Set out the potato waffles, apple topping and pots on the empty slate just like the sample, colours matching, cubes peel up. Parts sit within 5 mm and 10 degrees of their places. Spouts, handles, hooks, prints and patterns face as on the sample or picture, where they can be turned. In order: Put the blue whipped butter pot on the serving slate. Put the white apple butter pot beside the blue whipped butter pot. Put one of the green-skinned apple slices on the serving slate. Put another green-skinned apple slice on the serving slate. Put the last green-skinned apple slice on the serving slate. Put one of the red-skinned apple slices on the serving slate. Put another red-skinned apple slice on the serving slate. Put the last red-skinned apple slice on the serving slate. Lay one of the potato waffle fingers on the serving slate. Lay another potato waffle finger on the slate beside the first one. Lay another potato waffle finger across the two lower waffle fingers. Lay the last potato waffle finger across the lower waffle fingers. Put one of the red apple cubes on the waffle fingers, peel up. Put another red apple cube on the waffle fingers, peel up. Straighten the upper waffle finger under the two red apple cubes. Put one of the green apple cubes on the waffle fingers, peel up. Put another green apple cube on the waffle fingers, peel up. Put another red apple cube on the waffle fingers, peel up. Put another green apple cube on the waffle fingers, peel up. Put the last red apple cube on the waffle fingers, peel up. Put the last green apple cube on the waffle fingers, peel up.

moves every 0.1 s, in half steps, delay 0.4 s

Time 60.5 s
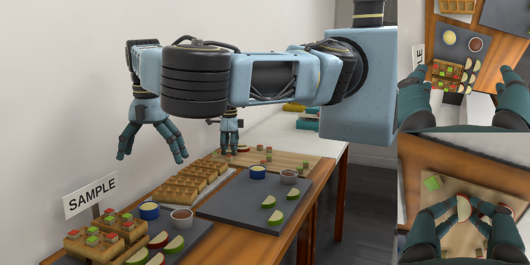C516 R524615579500600500526500597019t519482631i519518631m481517630r481483630e595532572 L470570444500600500596500472112t519571628i519429628m481429628r481571628e498519373

R506466456500520500500e507478504
R507462422500534500500e503472503
R509464390499546501500e503472503
R510472367497556500500
R512482357497562500500
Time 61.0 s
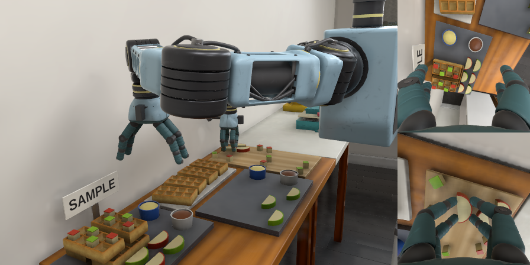C516 R524611578500600501528499596019t519482631i519518631m481517630r481483630e596530572 L470570444500600500596500472112t519571628i519429628m481429628r481571628e498519373

R511486353499564499500
R511490350499564499500
R512494349499564499500
R512496349497564500500
R514500350497566500500
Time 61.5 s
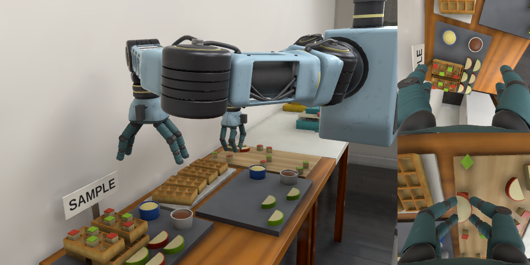C516 R526605556500600500558500582019t519482631i519518631m481517630r481483630e596524573 L470570444500600500596500472112t519571628i519429628m481429628r481571628e498519373

R512502352497566500500
R512504352497566500500
R512504352499566501500e422514434
R512506352499564501500e422516425
R512508352499564501500e424520415
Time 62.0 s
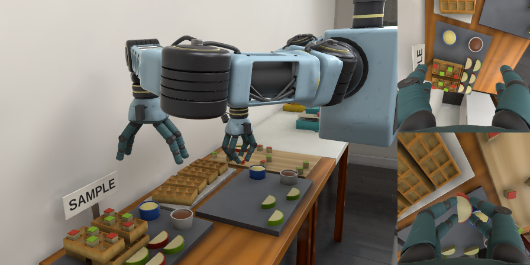C516 R528604524500600500589500546019t519482631i519518631m481517630r481483630e586524567 L470570444500600500596500472112t519571628i519429628m481429628r481571628e498519373

R512510355497564500500e430526410
R512510357497564500500
R512512366499560501500
R511512380499554501500
R509514401499544501500
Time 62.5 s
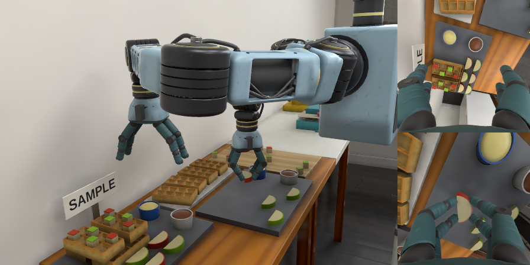C516 R530605492500600500600500499019t519482631i519518631m481517630r481483630e570527553 L470570444500600500596500472112t519571628i519429628m481429628r481571628e498518373

R508514427499532501500
R506512454499522501500
R504508475
R503504489
hold
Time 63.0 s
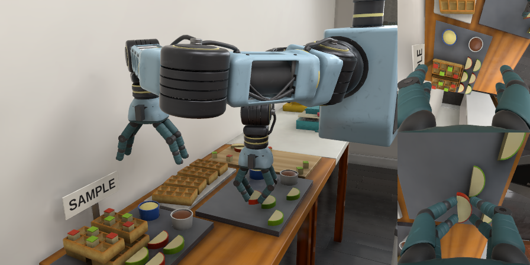C516 R532608464500600500591500458019t519482631i519518631m481517630r481483630e559533533 L470570444500600500596500472112t519571628i519429628m481429628r481571628e498519373

hold
hold
R503506500500502500500i500492497m500495499
R504514499
R506522497
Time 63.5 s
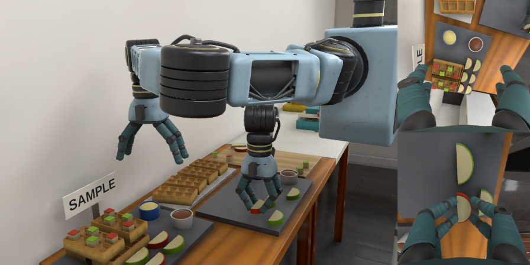C516 R533610457500600500586500450019t519482631i519518631m481517630r481483630e557535527 L470570444500600500596500472112t519571628i519429628m481429628r481571628e498519373

R506524497500502500500
R504520499
R503516500
hold
hold
hold
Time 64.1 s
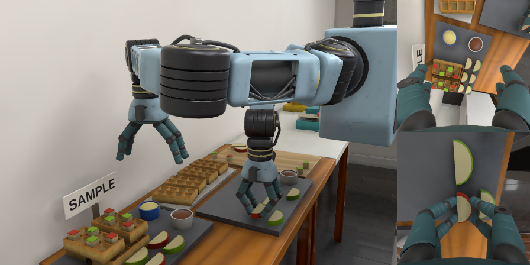C516 R533613457500600500586500449019t519482631i519518631m481517630r481483630e557537527 L470570444500600500596500472112t519571628i519429628m481429628r481571628e498519373

Rt500503499i500494498m500496499r500505499
Rt500501500i500498500m500499500r500502500
Rt500499500i500501500m500501500r500499500
Rt500497500i500503500m500503500r500497500
Rm500503500
hold
Rt500499500i500502500m500502500
R503494500t500499500r500499500
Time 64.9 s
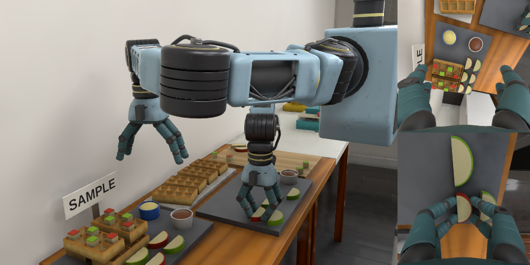C516 R533615457500600500586500448021t519481631i519519631m481518631r481481631e557538526 L470570444500600500596500472112t519571628i519429628m481429628r481571628e498519373

R503490500r500499500
R503486500t500499500m500501500r500499500
R503484503r500499500
R503482506
R502480511500496500500
R504476537500484500500
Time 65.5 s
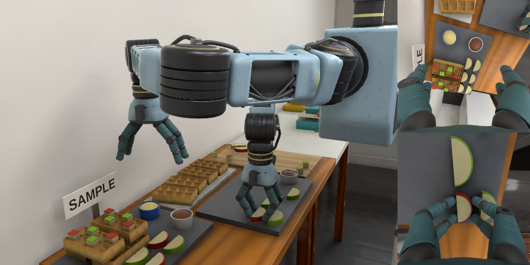C516 R533615457500600500586500448027t519478631i519522631m481521631r481479631e557537526 L470570444500600500596500472112t519571628i519429628m481429628r481571628e498519373

R503474568500472500500
R505474605500458500500
R505478632501446499500
R505482646501440499500
R506486650501438499500
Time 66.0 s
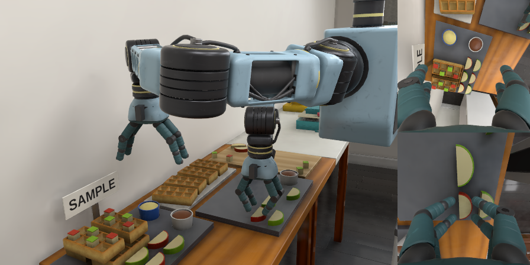C516 R533611459500600500587500451028t519478631i519522631m481522631r481478631e558535529 L470570444500600500596500472112t519571628i519429628m481429628r481571628e498519373

R508488652501436499500
R507490654501436499500
R507494654501436499500
R507494654500436500500
R506496656500436500500
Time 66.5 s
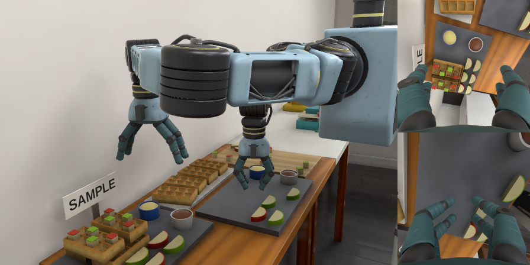C516 R533606486500600499599500487028t519478631i519522631m481522631r481478631e568528551 L470570444500600500596500472112t519571628i519429628m481429628r481571628e498519373

R506498656501436501500
R506498653503436500500e574486535
R506498653503436500500e568490529
R506500653503436500500e562494522
R506502653501436501500e552502517
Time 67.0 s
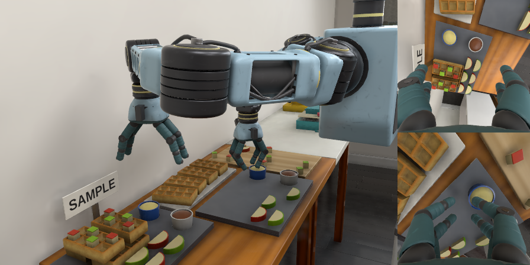C516 R533605519500600499594500534028t519478631i519522631m481522631r481478631e587524568 L470570444500600500596500472112t519571628i519429628m481429628r481571628e498519373

R507504654501434501500e538504511
R506502653501434499500
R506504650503436500500
R505506646503438500500
R505508632501444501500
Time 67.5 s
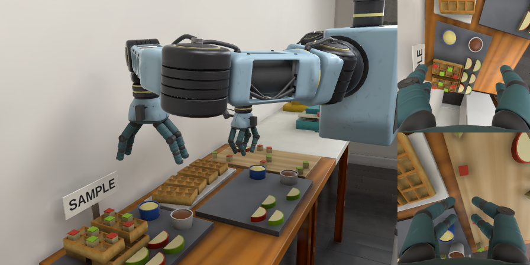C516 R534605552500600499568500573028t519478631i519522631m481522631r481478631e602522575 L470570444500600500596500472112t519571628i519429628m481429628r481571628e498519373

R504510616501452501500
R504510589501462501500
R502510564503472500500
R500508535503482500500
R499506517
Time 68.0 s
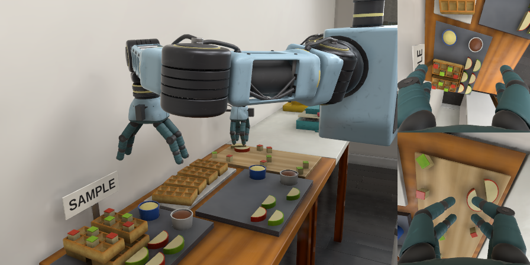C516 R534606584501600499528500596028t519478631i519522631m481522631r481478631e606525576 L470570444500600500596500472112t519571628i519429628m481429628r481571628e498519373

hold
hold
hold
hold
hold
